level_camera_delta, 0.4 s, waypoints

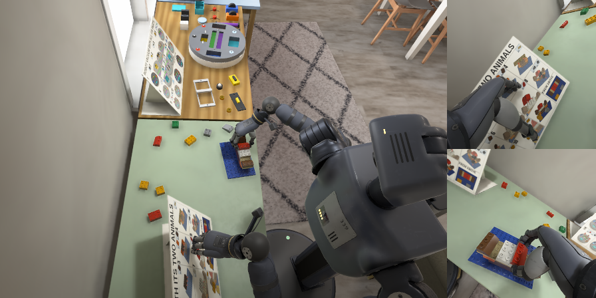R 169 1079 734, 4 98 -22, -98 0 -19, 43, tips 15 16 125, 24 74 125, 7 74 124, -10 43 56, -22 42 51. L 47 958 261, 0 100 0, 94 0 -34, 96, tips 15 12 123, 21 -106 124, 4 -106 125, -13 -107 122, -28 -104 102. Base. Camera 1159, 6 83 55, 100 -8 0

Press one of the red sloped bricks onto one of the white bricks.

R501493500500500500511t500493499i500508500m500508500r500499502l500499502 L500500500 B500500500
